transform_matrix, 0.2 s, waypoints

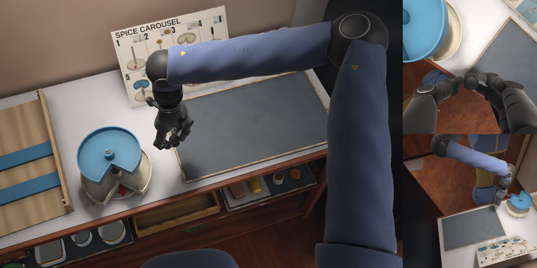R 734 -16 208, 0 0 -100, 67 -75 0, 23, tips 0 -23 176, 15 21 178, -15 23 178. Base. Camera 74 -7 1339, 50 -7 -86, -15 -99 0
matrix: 0.746 0.666 0.002 0.734 0.666 -0.746 0.000 -0.016 0.002 0.001 -1.000 0.208; gripper: 0.023; thumb: 0.000 -0.023 0.176; index: 0.015 0.021 0.178; middle: -0.015 0.023 0.178
base: 0.000 0.000 0.000

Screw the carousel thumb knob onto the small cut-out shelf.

matrix: 0.647 0.762 0.001 0.729 0.762 -0.647 0.008 0.081 0.007 -0.005 -1.000 0.235; gripper: 0.009; thumb: 0.000 -0.012 0.172; index: 0.015 0.013 0.176; middle: -0.015 0.015 0.175
